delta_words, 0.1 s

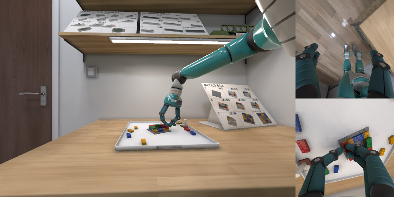R 101 123 495, -24 97 1, -96 -23 -14, 7, tips 0 -13 145, 12 10 142, -12 10 143. L -377 -57 59, 0 100 0, 70 0 72, 126, tips 0 75 145, 12 -74 147, -12 -74 147. Base. Head -46 0. Camera 162, 0 0 100, 100 0 0

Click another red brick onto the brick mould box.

R right 3 down 7 tipnear 8 ccw 1 tipright 2 open 9t500498501i500507506m500507504 L away 2 tipaway 0 B500500500 E501500
